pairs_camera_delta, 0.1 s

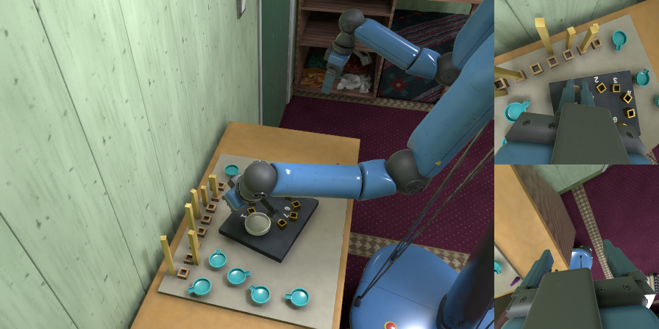R 285 -280 1421, -12 66 74, 47 -62 63, 94. L -33 98 1109, -27 30 91, 76 -51 39, 12. Camera 935, -3 -73 -69

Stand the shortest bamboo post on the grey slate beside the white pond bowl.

R: position x=+0 y=+0 z=+0 | L: position x=+22 y=-8 z=+7 rotation rx=+1.7 ry=+6.8 rz=+5.8 grip=-12
